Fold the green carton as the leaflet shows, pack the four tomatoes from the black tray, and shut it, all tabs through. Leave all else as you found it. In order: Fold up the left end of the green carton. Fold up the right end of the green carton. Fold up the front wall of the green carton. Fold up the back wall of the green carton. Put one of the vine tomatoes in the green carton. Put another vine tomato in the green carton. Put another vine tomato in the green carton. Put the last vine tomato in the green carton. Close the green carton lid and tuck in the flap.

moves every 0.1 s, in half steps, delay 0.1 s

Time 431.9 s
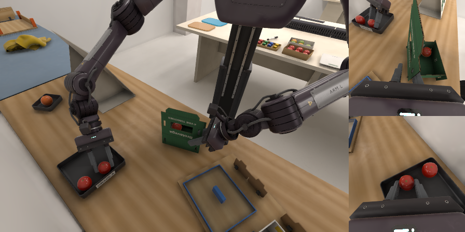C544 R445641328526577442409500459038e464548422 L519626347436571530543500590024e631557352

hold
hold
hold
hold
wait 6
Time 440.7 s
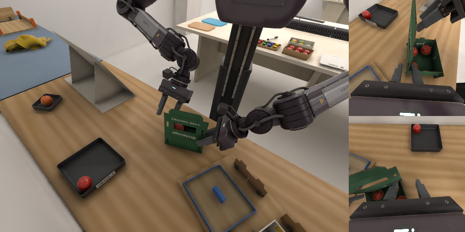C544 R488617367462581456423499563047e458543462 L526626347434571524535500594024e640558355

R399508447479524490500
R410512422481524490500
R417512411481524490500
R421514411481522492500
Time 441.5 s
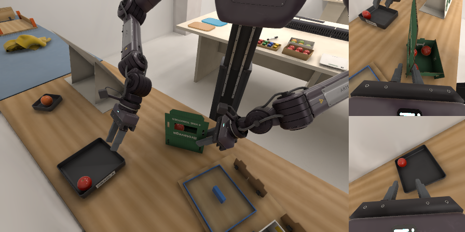C544 R448623334456573448452530582047e465554447 L526626347434571524535500594024e640558355

R463506454490512495500
R479502472494508499500
R493498489496502500500
hold
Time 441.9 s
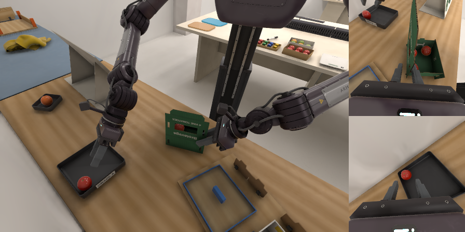C544 R440625325455571447459537584047e467557441 L526626347434571524535500594024e640558355

R502498502
hold
hold
hold
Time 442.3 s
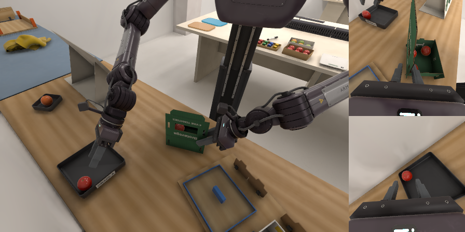C544 R439625325455571446459538583047e467557441 L526626347434571524535500594024e640558355

hold
R504496502
hold
hold
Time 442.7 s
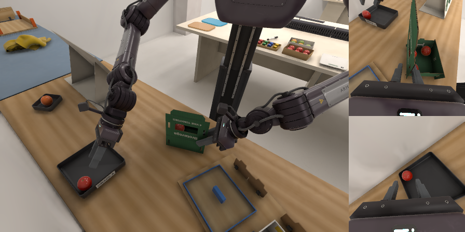C544 R440624325455571446459538583047e467557441 L526626347434571524535500594024e640558355

R504498500
hold
hold
hold
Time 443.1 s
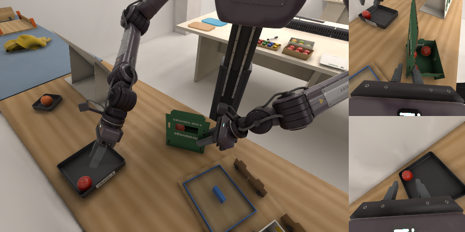C544 R440624325455571446459538583047e467557441 L526626347434571524535500594024e640558355

hold
hold
hold
hold
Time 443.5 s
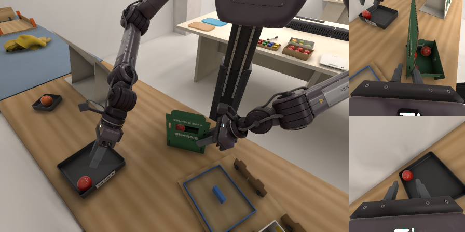C544 R440624325455571446459538583047e467557441 L526626347434571524535500594024e640558355

hold
hold
hold
hold
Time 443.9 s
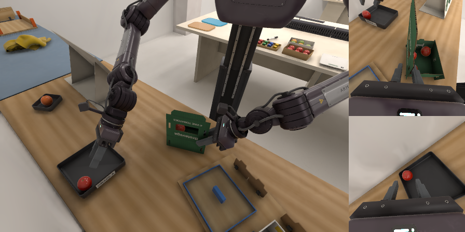C544 R440624325455571446459538583047e467557441 L526626347434571524535500594024e640558355

hold
hold
hold
hold
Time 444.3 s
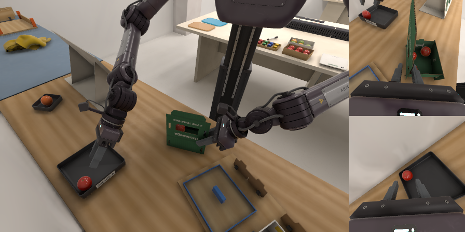C544 R440624325455571446459538583047e467557441 L526626347434571524535500594024e640558355

hold
hold
hold
hold
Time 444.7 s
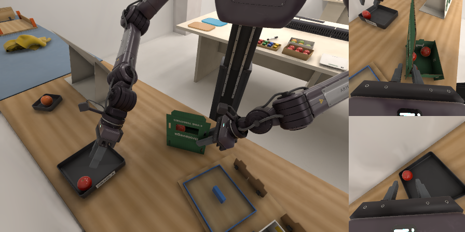C544 R440624325455571446459538583047e467557441 L526626347434571524535500594024e640558355

hold
hold
hold
hold
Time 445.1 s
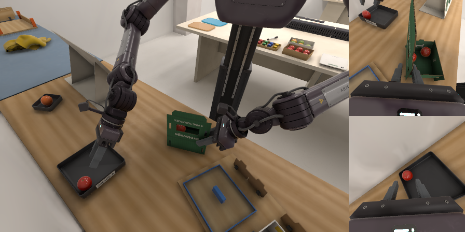C544 R440624325455571446459538583047e467557441 L526626347434571524535500594024e640558355

hold
hold
hold
hold
